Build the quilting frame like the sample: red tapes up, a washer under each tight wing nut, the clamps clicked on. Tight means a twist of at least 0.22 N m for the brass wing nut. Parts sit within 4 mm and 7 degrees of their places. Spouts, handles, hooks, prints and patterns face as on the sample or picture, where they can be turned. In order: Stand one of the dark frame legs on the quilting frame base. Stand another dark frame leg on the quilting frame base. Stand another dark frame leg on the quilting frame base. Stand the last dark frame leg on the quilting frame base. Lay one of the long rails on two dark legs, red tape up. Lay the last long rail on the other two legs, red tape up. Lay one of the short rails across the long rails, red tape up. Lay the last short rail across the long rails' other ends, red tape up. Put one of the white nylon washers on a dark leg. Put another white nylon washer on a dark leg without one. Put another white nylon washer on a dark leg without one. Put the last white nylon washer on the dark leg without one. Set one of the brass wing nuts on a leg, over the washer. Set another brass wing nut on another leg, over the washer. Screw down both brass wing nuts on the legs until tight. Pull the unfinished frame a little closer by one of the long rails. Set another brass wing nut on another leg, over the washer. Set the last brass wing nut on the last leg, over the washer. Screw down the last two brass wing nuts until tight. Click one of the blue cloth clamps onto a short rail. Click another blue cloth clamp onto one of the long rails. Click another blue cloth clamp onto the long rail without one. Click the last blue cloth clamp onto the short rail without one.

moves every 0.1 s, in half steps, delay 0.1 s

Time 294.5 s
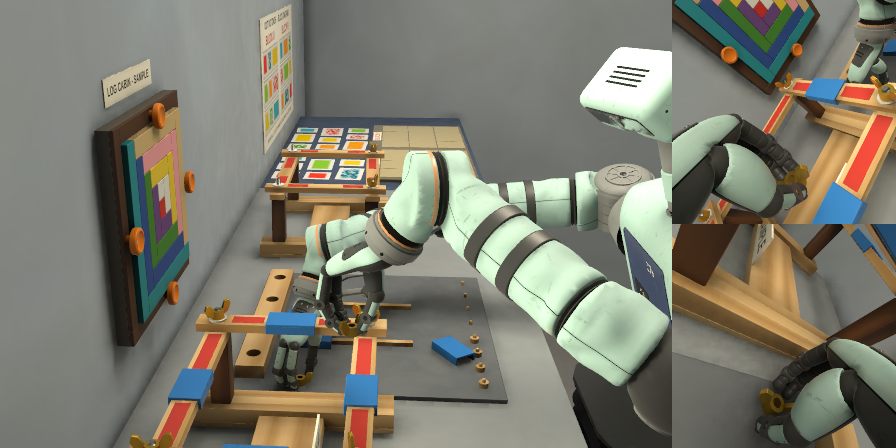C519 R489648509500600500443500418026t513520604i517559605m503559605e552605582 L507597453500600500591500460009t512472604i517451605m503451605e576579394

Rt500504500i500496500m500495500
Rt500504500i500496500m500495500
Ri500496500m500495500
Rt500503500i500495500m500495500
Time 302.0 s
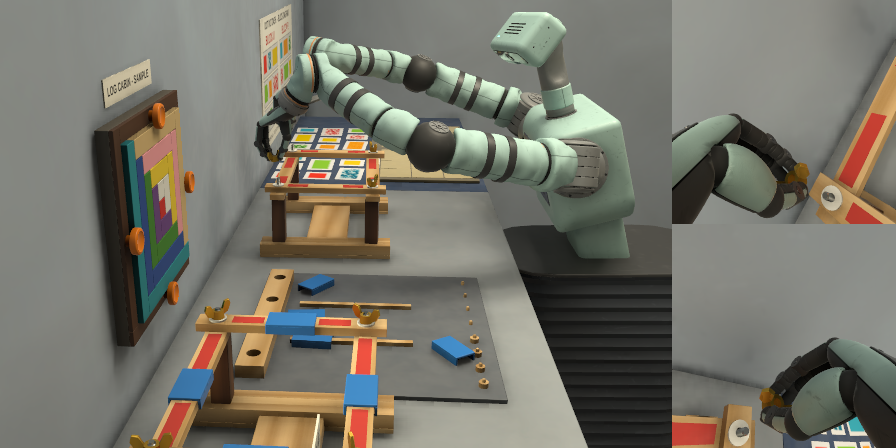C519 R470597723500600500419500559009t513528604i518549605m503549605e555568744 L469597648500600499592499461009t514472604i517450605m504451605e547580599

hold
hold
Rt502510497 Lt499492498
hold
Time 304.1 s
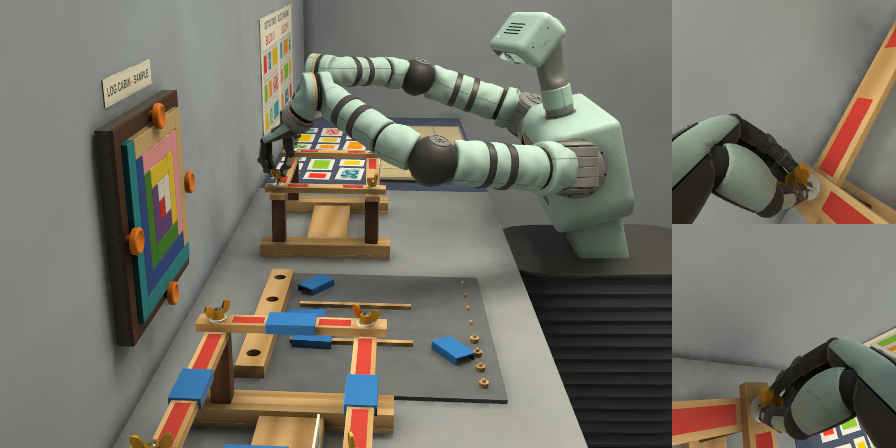C519 R474606721500600500431500572009t514528604i518549605m503549605e554570745 L471606647500600500593500462009t512473604i517451605m504451605e547586593

L503504500
R503504500
hold
hold
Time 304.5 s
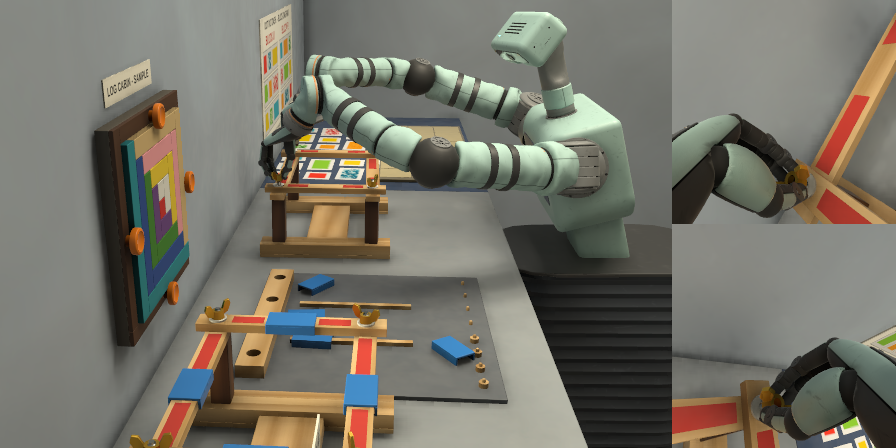C519 R474607721500600500431500572008t513528604i518549605m503548605e554571745 L471607647500600500593500462009t513473604i517451605m504451605e547586593

hold
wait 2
L503496503
hold
L501496502
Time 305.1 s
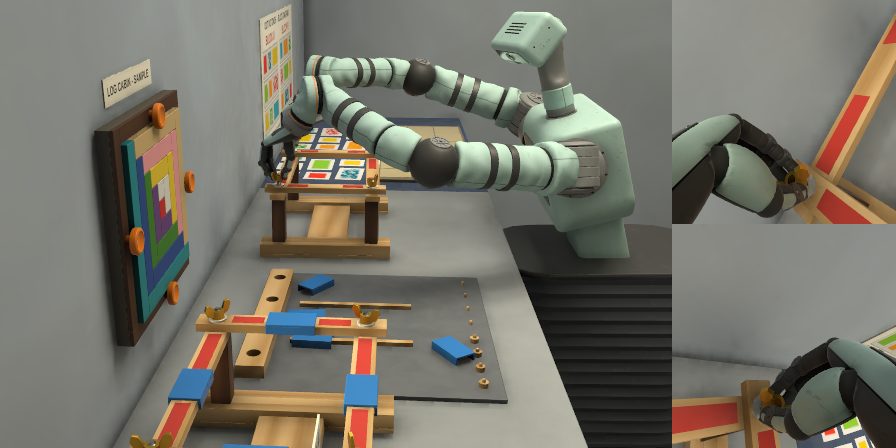C519 R474607721500600500431500572008t513528604i518549604m503548605e554571745 L471607647500600500593500462009t512473604i517451605m504451605e547586593

hold
hold
R503486503
R503472503
R504464502
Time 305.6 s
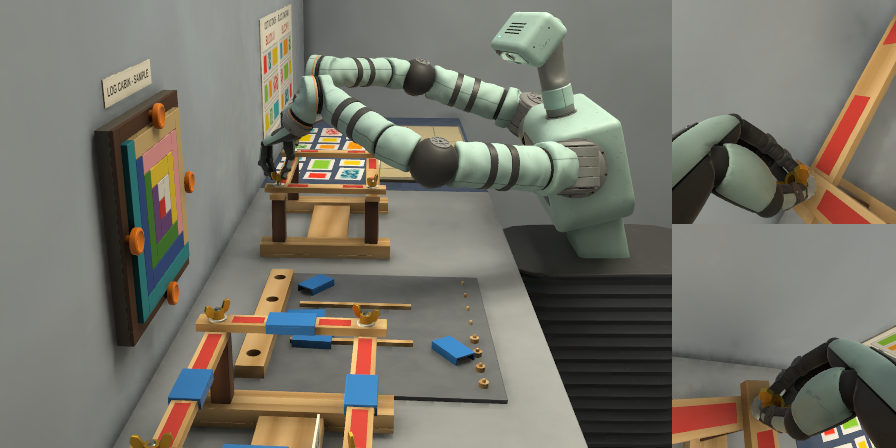C519 R474605721500600500431500572009t513528604i518549605m503549605e554570744 L471607647500600500593500462009t512473604i517451605m504451605e547586593

R507468499
R506480500
hold
hold
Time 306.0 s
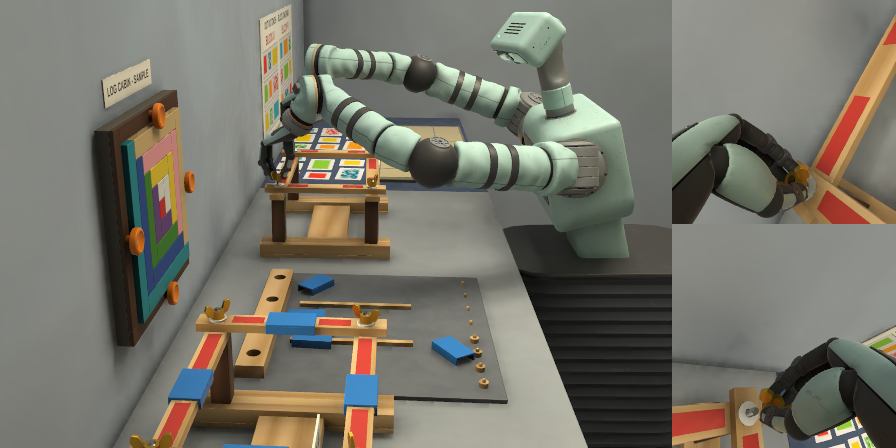C519 R474600721500600500431500572009t513528604i518549605m503549605e554568743 L471607647500600500593500462009t512473604i517451605m504451605e547586593

hold
R504508502
R504518502
R504520502
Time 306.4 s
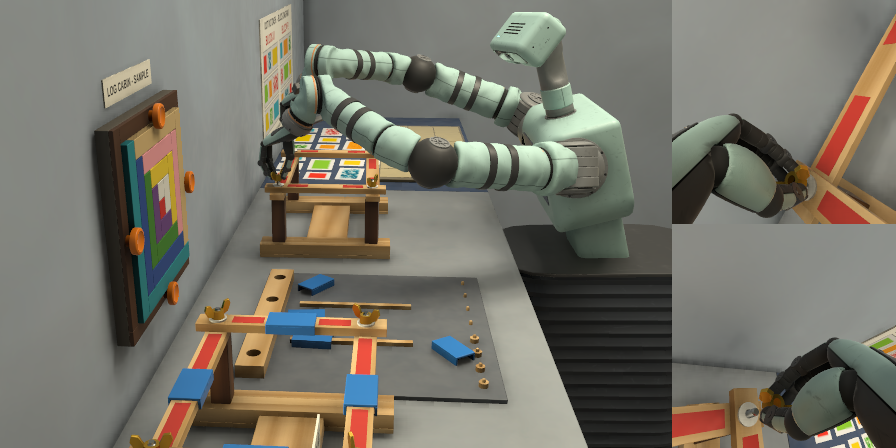C519 R474602721500600500431500572009t513528604i518549605m503549605e554569744 L471607647500600500593500462009t512473604i517451605m504451605e547586593

R503518503
R503514503
R504508502
R506506500
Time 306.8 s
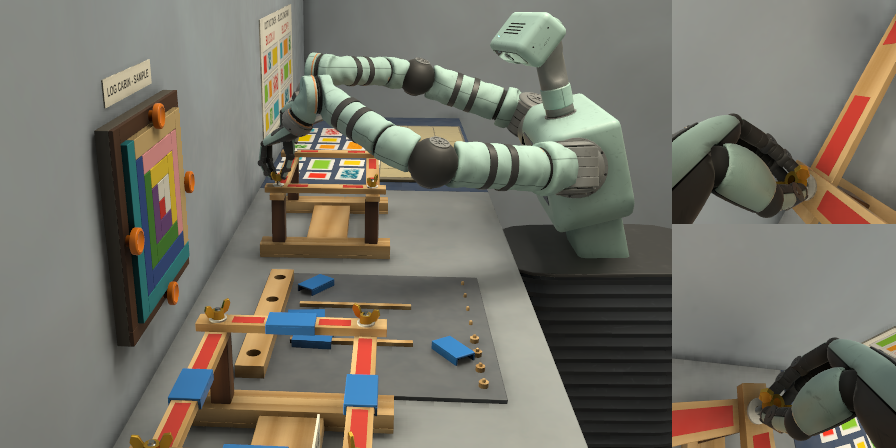C519 R474606721500600500431500572009t513528604i518549605m503549605e554571745 L471607647500600500593500462009t512473604i517451605m504451605e547586593

R504508502
R503504500
hold
hold
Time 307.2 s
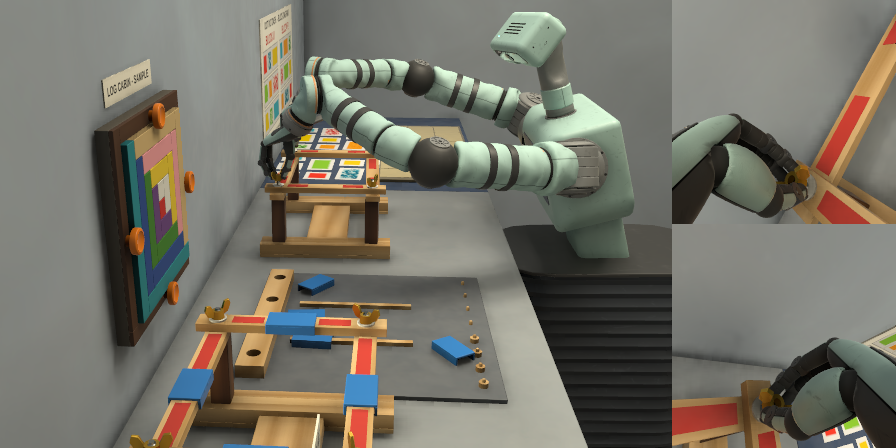C519 R474608721500600500431500572009t513528604i518549605m503549605e553571745 L471607647500600500593500462009t512473604i517451605m504451605e547586593

hold
R504500502t500506499i499498500m500497499 L504500502t500495499i500502499m500502499
R504502502t501500500i500499500m500499500 L504502502t500499500i500501500m500501500
Rt500499500i500501500m500501500 L503500500t500501500i500499500m500499500
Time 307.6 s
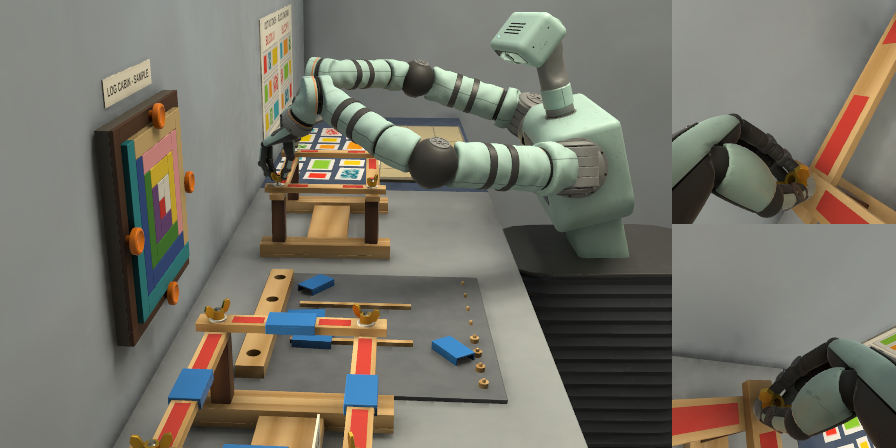C519 R474608721500600500431500572010t513527605i518550605m503549606e553572746 L471607647500600500593500462010t512473604i517450605m503451605e547586593

R504498502500500503500t500498500i500501500m500502500 L503498500500500503500t500502500i500498500m500498500
R504494499501500513500t500498500i500502500m500503500 L502496499501500510500t500502500i500497500m500497500
R506492498501500526500t500498500i500503500m500503500 L502492496502500517500t500503500i500497500m500497500
R506490498502500530500t500497500m500503500 L503492495501500523500t500503500i500497500m500496500
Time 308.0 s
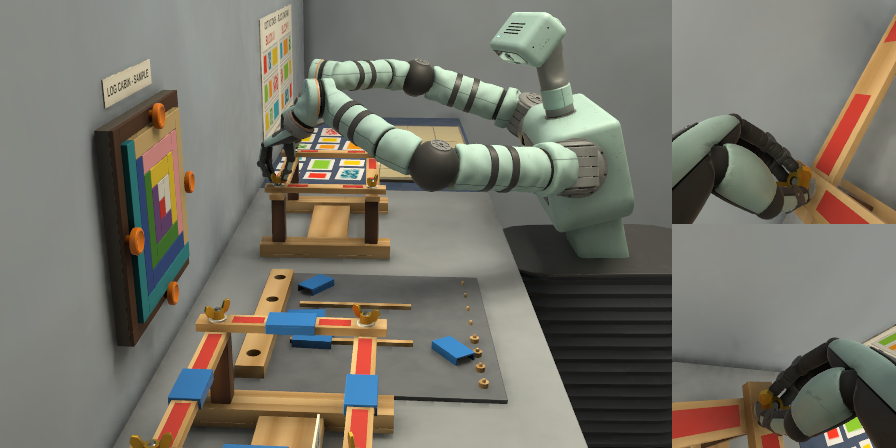C519 R474608721490599501431492572015t513525605i518552605m503552606e555571750 L470607646493600501592507462015t512476605i517448605m503448605e548587590

R506492498501506528500t500498500 L502494496501506523500
R504494499493532522500i500502500m500504500 L502496499494540518500t501500500i500497500m500496500
R504496502485560516500i500502500e491494447 L503498500485576516500
R503498503479574513500 L502498499479592516500
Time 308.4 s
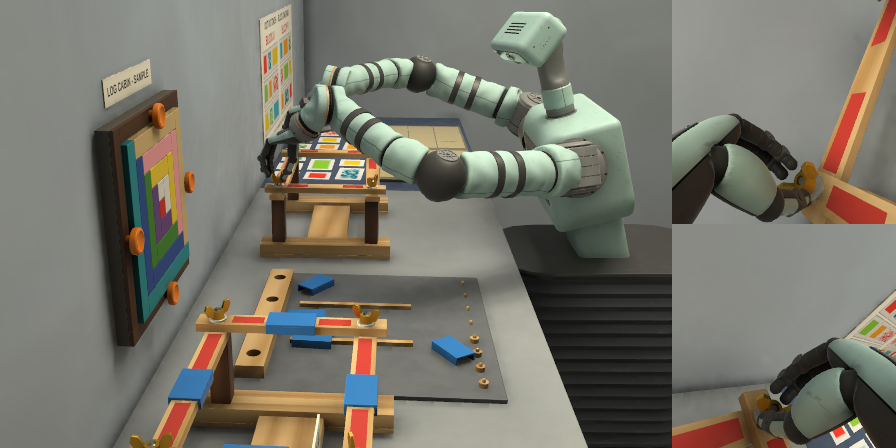C519 R474607721473596501453486587019t513523605i518554605m503555606e555569748 L470607646478598501575517436020t513478604i517445605m503444605e550592586

R504496502479574513500 L502496499478592517500
R505498503481564511500 L505498503478582514500
R505500503481556509500e500498423 L504498505479572513500
R507498505484546509500e507482420 L504496505476570513500
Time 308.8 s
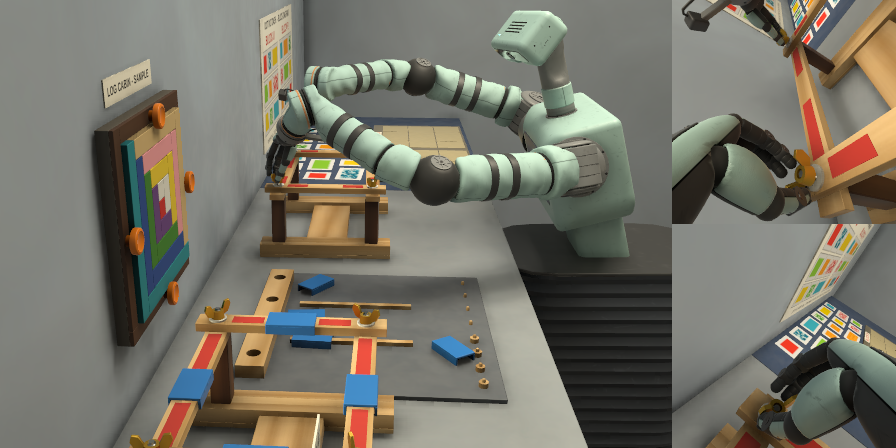C519 R473608721467594502503499600021t512522605i518555605m503557606e554568733 L470607646469595502519509402021t513477604i517444605m503444605e547593593

R504488502491526508500e508492448 L505496503471578512500
Ri500501500m500498499 L508494503471576512500t499500500
L507500505482544507500t499500500
Li501500500
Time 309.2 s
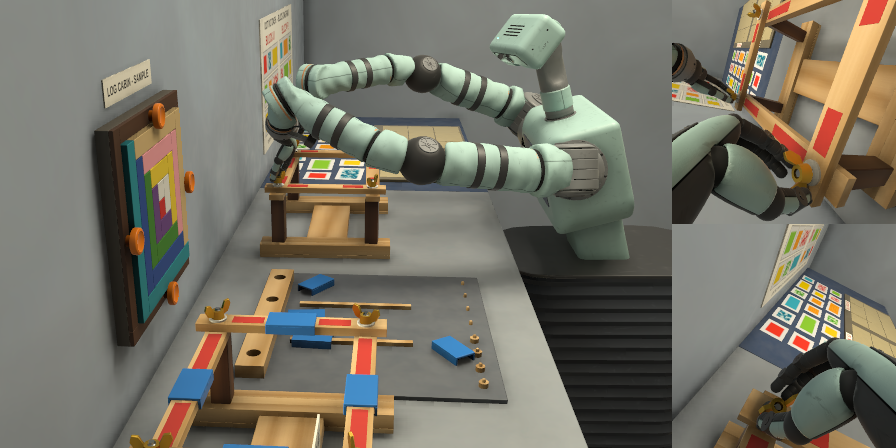C519 R473607721463593502514504599021t513522605i518556605m503556605e555566727 L470607647463593503471492405022t514478605i517444605m503444605e543587607

hold
Rm501499500 Lt498499500
hold
hold
R507498505 Lt498499499
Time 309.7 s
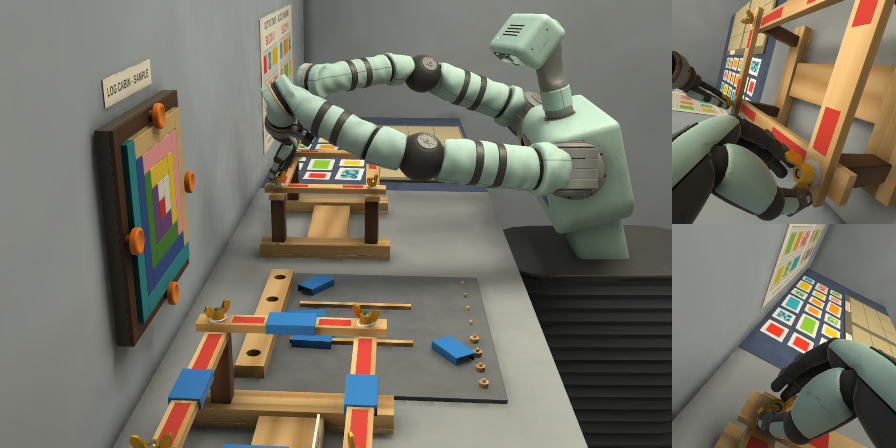C519 R473607721464593502514503599021t513522605i518556605m504556605e555566727 L470607646463593503471491405022t513478605i518444605m503444605e543587608

hold
R505498503
Rm499500500
hold
R505498503500498500500 L507498502500498500500
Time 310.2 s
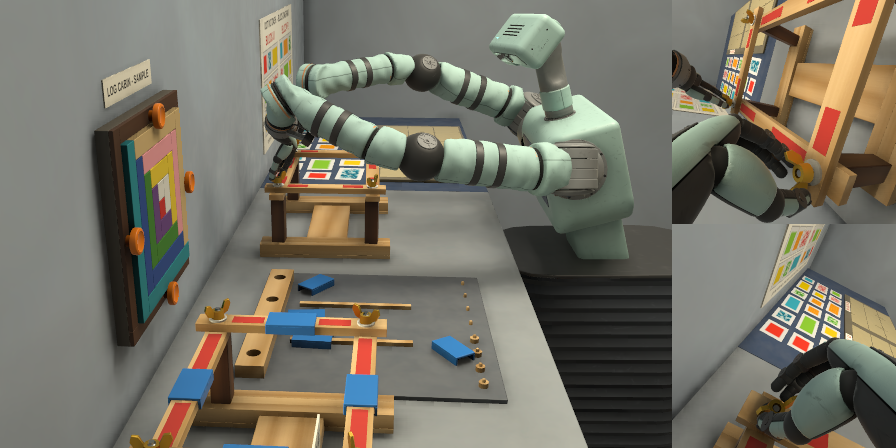C519 R473607721464593502514503599021t513522605i518556605m504556605e555565728 L470607646463593502471491405021t513478604i518444605m503444605e543587607

R504498502512472495500 L507496502510472496500
R503496500524434487500 L506496500525434492500
R503482497524430487500m500501500 L506482498526432490500
R504464499516448491500 L507464499519450491500t501500501
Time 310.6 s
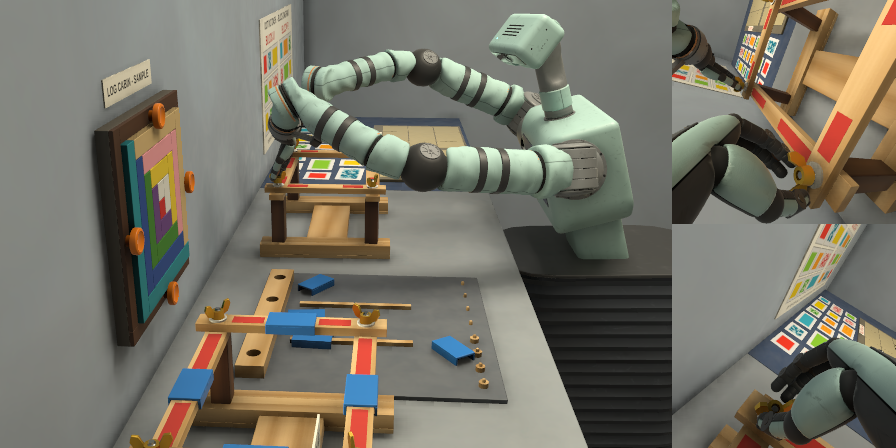C519 R473607721469595502482492598021t513522605i518556605m503556605e557560736 L470607646466594501502502400021t511477604i518444605m503444605e546592595

R504468502515442490500 L503468500518446490500e513490475
R501486502519420486500 L500484500522428489500e517492464
R503496500521404484500 L503494500524416487500t501500500
R503502500520400483500 L503500500522412486500
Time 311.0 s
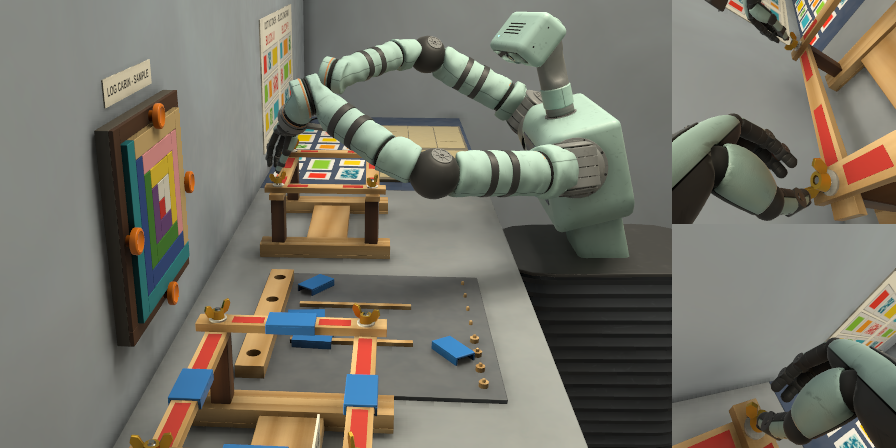C519 R474602720477597502434483573021t513522605i518556605m503556605e561557751 L470602646473596501550515414021t512478605i518444605m503444605e549590587

R503500500517398486500 L501498502521412484500
R504498502514398488500 L501496502518412484500
R505498503516398497500 L504496502516410488500
R507500505517398507500 L504496502515410493500
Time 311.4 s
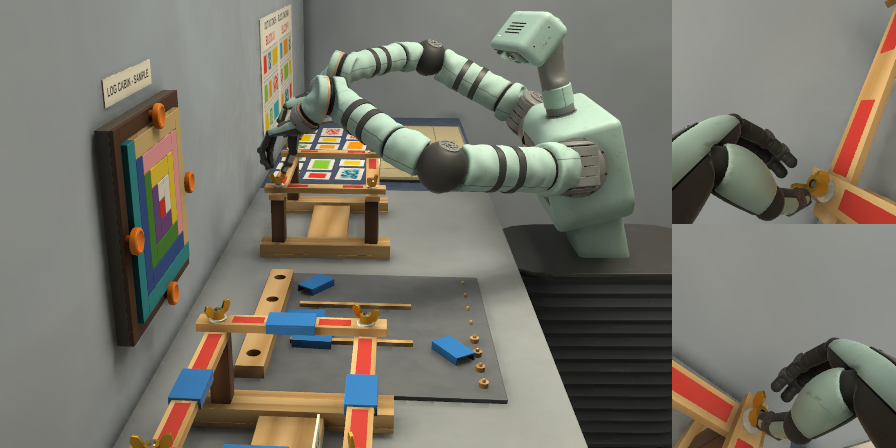C519 R474602720486599501401486502021t513522605i518556605m503557605e564564768 L471602646484599500593516468021t513478605i518444605m503444605e550583588

R508500503518398511500 L506496500517410498500
R508500503519398513500 L506496500517408507500
R505500503522400513500 L506498500518410511500
R505500503527400513500e472542474 L507498502519410513500
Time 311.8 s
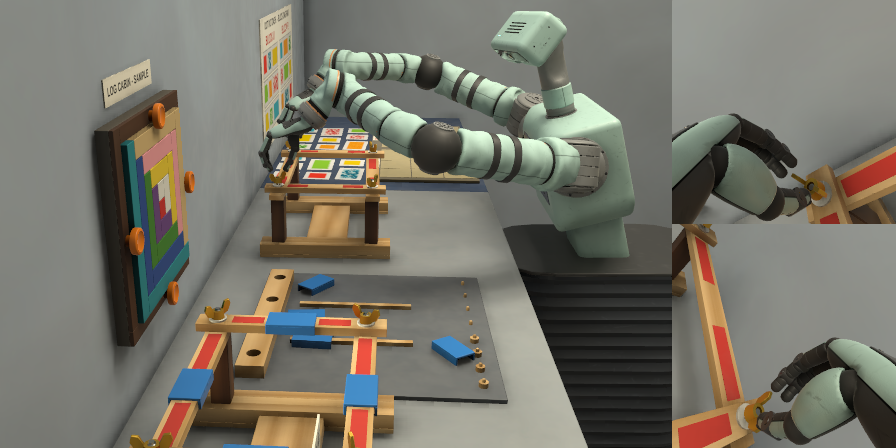C519 R475602721476597503431484430021t513522605i518556605m503557605e563576774 L471602646481598502591517537021t513478605i518444605m503444605e547578598

R507502502530400513500 L508500501522410510500
R506500500533402514500 L508498501525410510500
R506502500525430510500 L506498500521426509500
R506504498514466504500 L506498500517446507500
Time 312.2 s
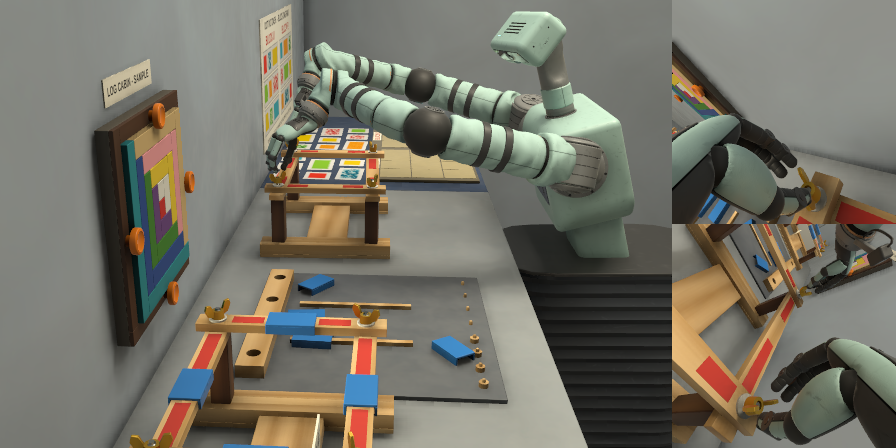C519 R475603722464593502497501400021t513522605i518556605m503557605e556580763 L471602646471596502546512588021t513477605i518444605m503444605e546574612

R506504498507486502500 L508500503515456505500e505474551
R504504499504492502500 L508500503514458504500e520442562
R506510500503496500500e491506487 L507498499511464504500e525440568
R506518500e495508494 L503502497510474505500e520468557
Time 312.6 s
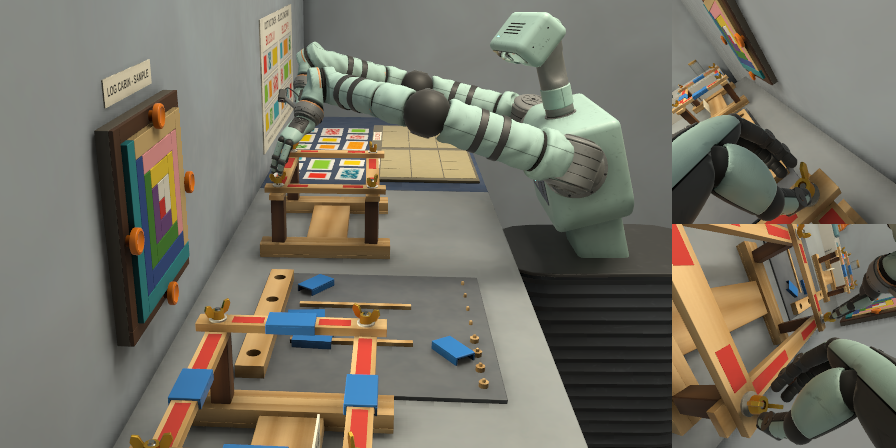C519 R475605722463593502509506401021t513522605i518556605m503557605e555581761 L472603647466594502514503599021t513477605i518444605m503444605e549563624

R503516497493522498500 L502512496505484503500e509492537
R500506494478558493500 L503520495e500506518
R500498497470584489500 L503518497492522497500
R500494497468592488500 L502506496479560491500
